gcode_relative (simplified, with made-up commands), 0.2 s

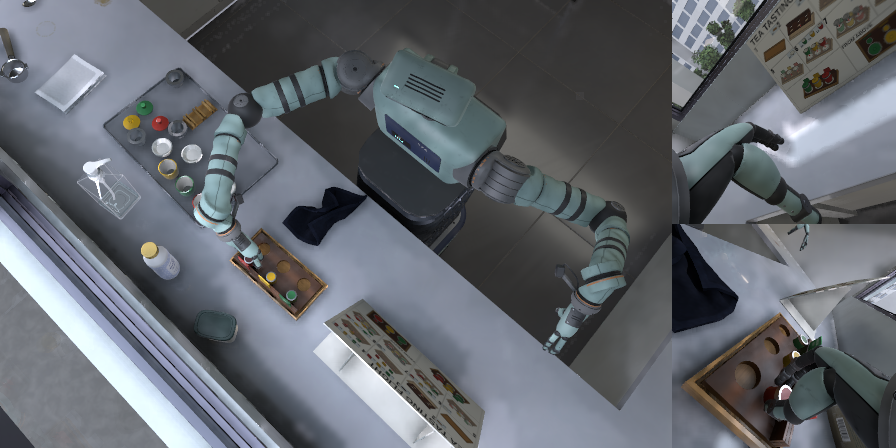R 611 -127 41, 4 2 -100, 1 100 2, 22, tips 13 22 105, 18 55 105, 3 60 106. L 253 563 144, 0 -1 -100, -94 -34 0, 81, tips 13 10 103, 18 -89 104, 3 -89 105. Base. Camera 781 306 1479, -26 -22 -94, -68 73 2

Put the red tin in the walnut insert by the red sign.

T1 G91 G1 X0.4 Y0.4 Z13.4 A0.0 B0.0 C0.0 S29.6
T1 M100 (thumb) 0.0 -5.0 0.0
T1 M100 (index) 0.1 5.0 0.5
T1 M100 (middle) 0.0 4.6 -0.1
